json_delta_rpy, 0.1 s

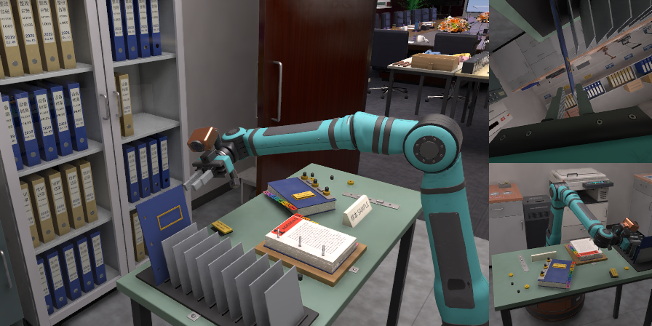R 656 474 202, -30 92 -25, -94 -24 25, 22. Base. Camera -248 1011 695, 72 -58 -38, -62 -78 0

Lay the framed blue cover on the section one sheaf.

{"arm": {"position": {"x": -3.4, "y": 11.3, "z": -2.8}}}
